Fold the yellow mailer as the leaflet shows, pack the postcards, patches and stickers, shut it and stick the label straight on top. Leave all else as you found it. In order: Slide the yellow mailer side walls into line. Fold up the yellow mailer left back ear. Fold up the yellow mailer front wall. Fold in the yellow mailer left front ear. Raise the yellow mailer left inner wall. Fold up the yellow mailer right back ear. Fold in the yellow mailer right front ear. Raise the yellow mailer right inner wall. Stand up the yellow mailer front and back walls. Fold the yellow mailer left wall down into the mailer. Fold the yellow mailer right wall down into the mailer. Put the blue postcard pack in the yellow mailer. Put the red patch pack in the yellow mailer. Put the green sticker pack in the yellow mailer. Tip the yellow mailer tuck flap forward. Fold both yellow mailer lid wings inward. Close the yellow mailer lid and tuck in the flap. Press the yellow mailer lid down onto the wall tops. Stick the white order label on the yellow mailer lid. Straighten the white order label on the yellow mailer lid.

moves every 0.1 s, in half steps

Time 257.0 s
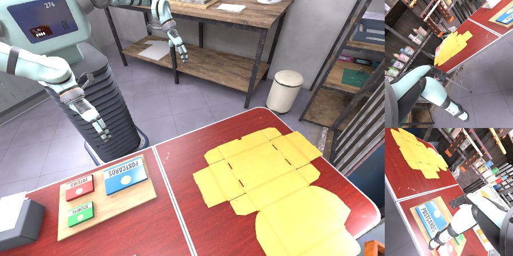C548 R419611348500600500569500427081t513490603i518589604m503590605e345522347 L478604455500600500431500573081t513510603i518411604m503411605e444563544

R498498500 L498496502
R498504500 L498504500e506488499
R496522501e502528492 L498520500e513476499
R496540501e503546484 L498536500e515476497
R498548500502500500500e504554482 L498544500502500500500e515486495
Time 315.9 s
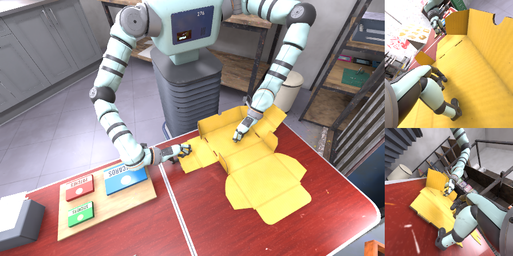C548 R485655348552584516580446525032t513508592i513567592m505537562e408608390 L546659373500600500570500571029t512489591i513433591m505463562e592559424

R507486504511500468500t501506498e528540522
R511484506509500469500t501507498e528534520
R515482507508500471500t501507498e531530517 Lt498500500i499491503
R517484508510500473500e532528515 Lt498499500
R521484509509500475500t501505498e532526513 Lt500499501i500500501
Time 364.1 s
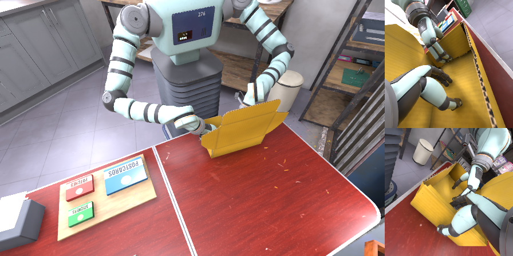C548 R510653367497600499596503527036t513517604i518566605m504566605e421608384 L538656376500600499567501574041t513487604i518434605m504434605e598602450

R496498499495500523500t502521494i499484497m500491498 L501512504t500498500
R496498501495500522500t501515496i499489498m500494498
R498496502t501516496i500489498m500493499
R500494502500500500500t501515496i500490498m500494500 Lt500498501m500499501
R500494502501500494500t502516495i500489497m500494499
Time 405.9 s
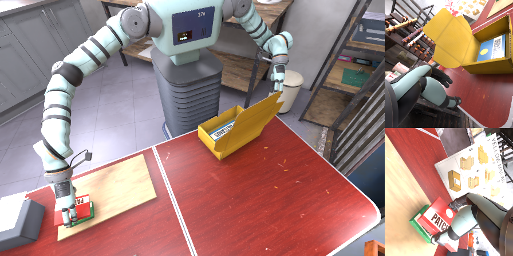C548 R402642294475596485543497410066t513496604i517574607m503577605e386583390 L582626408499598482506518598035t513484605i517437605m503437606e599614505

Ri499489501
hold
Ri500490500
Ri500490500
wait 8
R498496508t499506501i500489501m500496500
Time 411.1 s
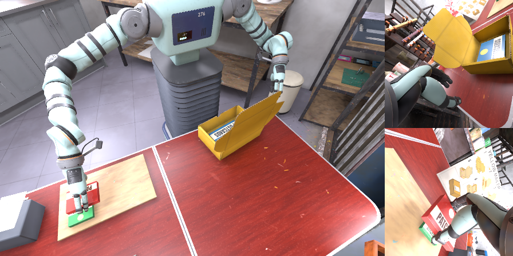C548 R410636301474596485542497409066t512497605i517576607m503575605e382578394 L582625408499598482506518598035t513484605i517437605m503437606e599614505

R593492553500494502500
R597494553500494502500
R597494553500492500500
R595494553500492500500
R595494553500492500500
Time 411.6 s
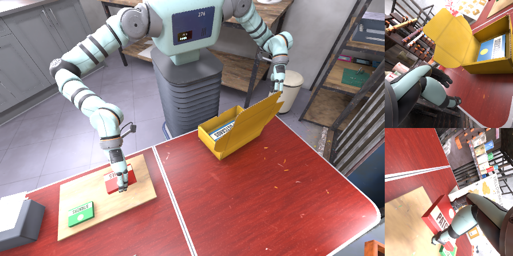C548 R438635317474595482548497413066t511497605i517576607m503575605e383582394 L582626408499598482506518598035t513484605i517437605m503437606e600614505

R595492553500492500500
R595492553500494502500
R593494553500494502500t501513502
R593494553500492500500
R593494553502492500500
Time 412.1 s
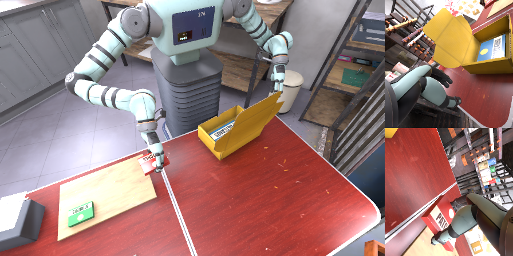C548 R461634330474595480554497416066t512496605i517576607m503574605e392593390 L582626408499598482506518598035t513484605i517437605m503437606e600614505

R593494553502494500500
R593494553500494502500
R593494553500492502500
R595494553500494500500
R593496555500496500500
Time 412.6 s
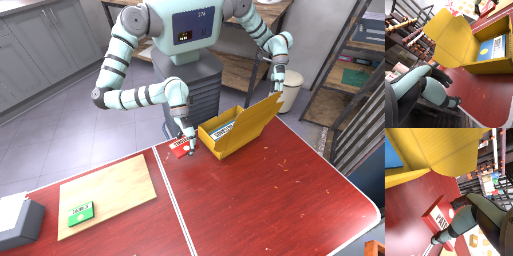C548 R490633347474594478559497419066t512496605i517576607m503574605e412605385 L583626408499598482506518598035t513484605i517437605m503437606e600614505

R590496556500496500500
R590498556e592532499
R590498558500498500500e597528504
R590498558e599528513
R590500558e598524521
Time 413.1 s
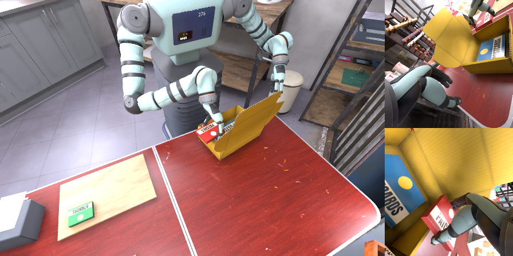C548 R512633361474594478560498420066t512496605i517576607m503574605e438615387 L583626408499598482506518598035t513484605i517437605m503437606e599614505

R587500560e597518525
R587498560e594510528
R588498558e592504530
R584502555e584494528
R570522548e561492519
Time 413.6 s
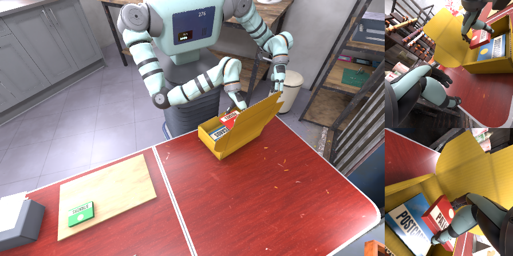C548 R536634377474594478560498420066t512496605i517576607m503574605e464617396 L583626408499598482506518598035t513484605i517437605m503437606e599614505

R552542536e537490508
R525560518e511494498
R503566505e492496490
R494558499
R496542499
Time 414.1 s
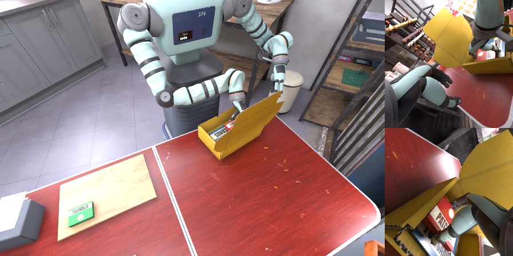C548 R544651382474594477560497420066t512496605i517576607m503574605e467616397 L583626408499598482506518598035t513484605i517437605m503437606e599614505

R496522501
hold
hold
Rt499513501i500493501m501492499
R498498500500500500500
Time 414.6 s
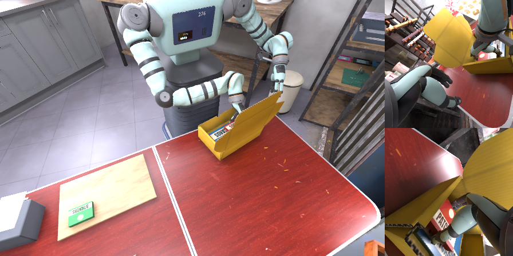C548 R544653382475594477560497420066t512496605i517577607m504574605e467616396 L583626408499598482506518598035t513484605i517437605m503437606e599614505

hold
hold
hold
R498496502
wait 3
Rt501512502m500493500
R498498500t500506501i500497500m500497500
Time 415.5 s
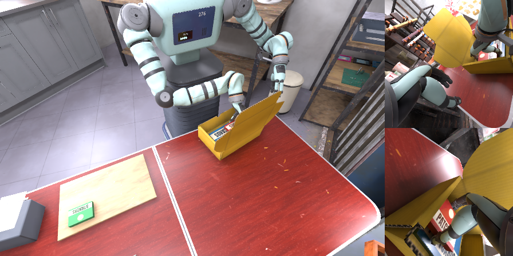C548 R544652382475594477560497420067t511496604i517576607m504574605e467617397 L583626408499598482506518598035t513484605i517437605m503437606e599614505

Rt499500500i500501500m500501500
Rt500499500
Rt500499500i500502500m500502500
Rt500499500i500501500m500502500
R498496502t500498500i500502500m500503500
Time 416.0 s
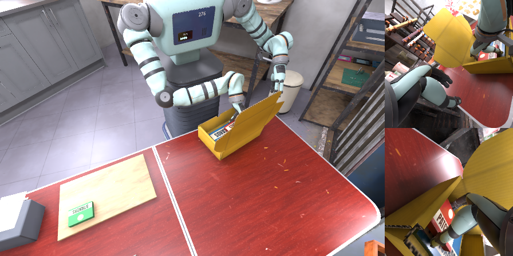C548 R544653382475594477560497420073t511492604i517580607m504577605e467616397 L583626408499598482506518598035t513484605i517437605m503437606e599614505

Rt501492497i500514494m500513500
Ri501516493m500516499
Rt501496498i501515494m499513498
Ri501507496
Ri500502498
Ri500500499
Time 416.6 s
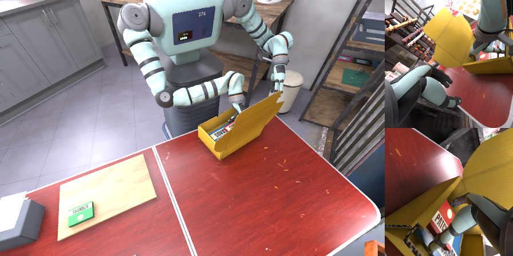C548 R544652382475594477560497420081t512486601i518592603m503593604e467616397 L583626408499598482506518598035t513484605i517437605m503437606e599614505

hold
hold
hold
hold
hold
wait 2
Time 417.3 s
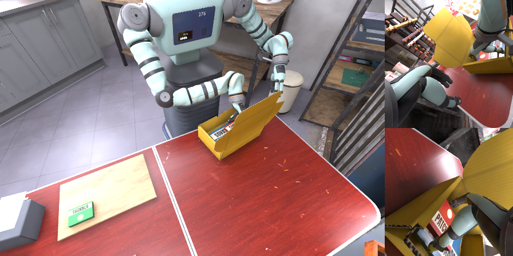C548 R544652382475594477560497420081t512486601i517589604m503593604e467616397 L583626408499598482506518598035t513484605i517437605m503437606e599614505

hold
R498470502
R498428500
R485412493e504498501
R465420480e489500494
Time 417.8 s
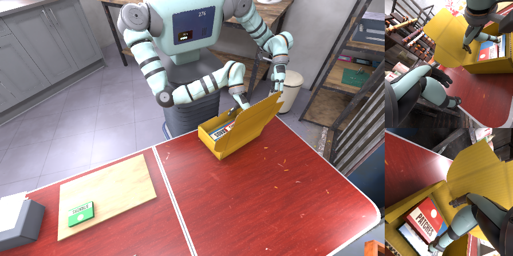C548 R543641382475594478560497420081t512486601i517589604m503593604e467617397 L583626408499598482506518598035t513484605i517437605m503437606e599614505

R442446465e462506486
R420476452e436506476
R409490446e419500468
R407494445e413492469
R409496446e410486471
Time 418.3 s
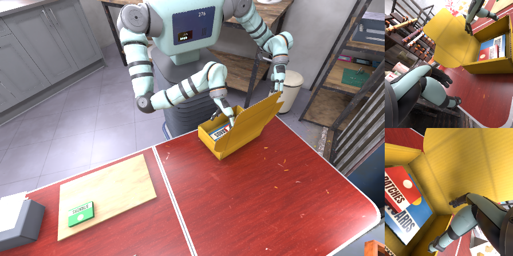C548 R522634368475594477561497421081t512486601i517589604m503593604e449617390 L583626408499598482506518598035t513484605i517437605m503437606e599614505

R410496444e408478472
R410496444e407472476
R409496446e407468484
R409496446500502500500e408464491
R407498447e411462497
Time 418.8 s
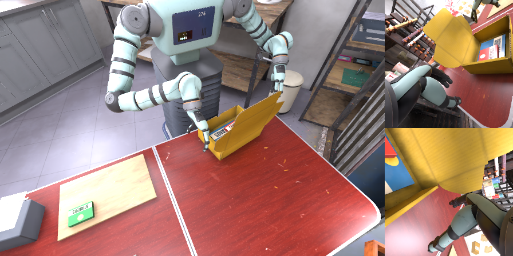C548 R496633351475594478560497420081t512486601i517590604m503593604e423610384 L583626408499598482506518598035t513484605i517437605m503437606e599614505

R407500449500504500500e413460504
R409504450500506500500
R409504450502506500500
R408506452502506500500
R408506452500506498500
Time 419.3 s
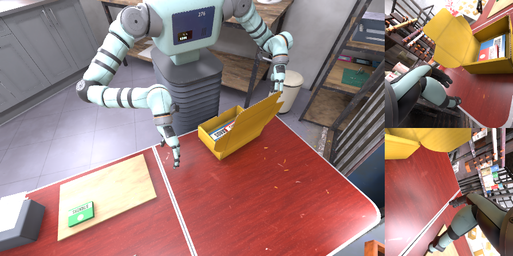C548 R471635336474595480556498417081t512486601i517590604m503593604e400598387 L582626408499598482506518598035t513484605i517437605m503437606e599614505

R406504451498506498500
R406504451500506500500
R408506452500508500500
R408506452500508498500
R408504454500506498500
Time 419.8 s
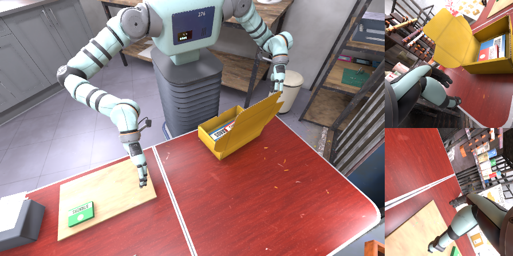C548 R446637321475595482551498414081t512486601i518590604m503593604e387588393 L582626408499598482506518598035t513484605i517437605m503437606e599614505

R408504454500506500500
R408504452498506500500
R410506452498506500500
R410504452500506500500
R408504454500508500500
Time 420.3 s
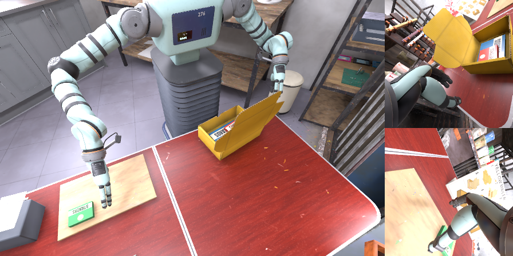C548 R421640307474595484546498411081t512486601i518590604m503593604e382581394 L582626408499598482506518598035t513484605i517437605m503437606e599614505

R408504452500508500500
R414504455500506500500
R421504459500506500500
R445502472
R477498491498502500500
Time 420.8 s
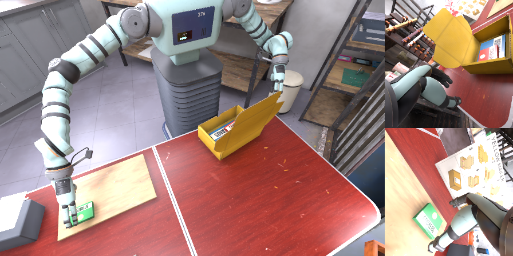C548 R401642296475596486541498409081t512486601i518591604m503593604e385580391 L582626408499598482506518598035t513484605i517437605m503437606e599614505

R498496502
hold
hold
hold
R502518502t500503502i500495502m500496502
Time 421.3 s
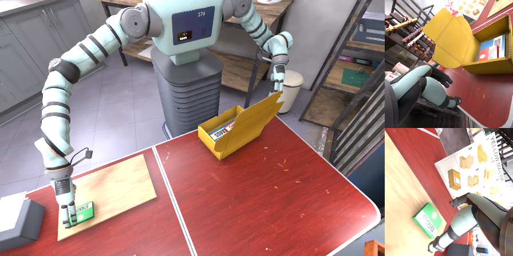C548 R401641296475596485541497409081t512486601i518591603m503593604e385580391 L582626408499598482506518598035t513484605i517437605m503437606e599614505

R502538502t500508503i500494502m500491502
R502538502t500512503m500488501
R500532502i500495500m500495500
R502530502i500496500m500496500
R502524502i501500500m500499500
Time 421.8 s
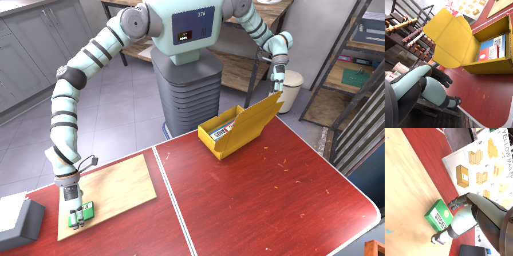C548 R401653296475596486541497409071t512498605i517582605m503582605e388587391 L582626408499598482506518598035t513484605i517437605m503437606e599614505

R502514502t500507501i500497501m500496500
Rt500502500i500498500m500499500
R500496502t500507500i500494500m500498500
Rt501498499i500500499m500501500
Rt501500500i500500499m500497500
Rt501504500i500496500m500495500
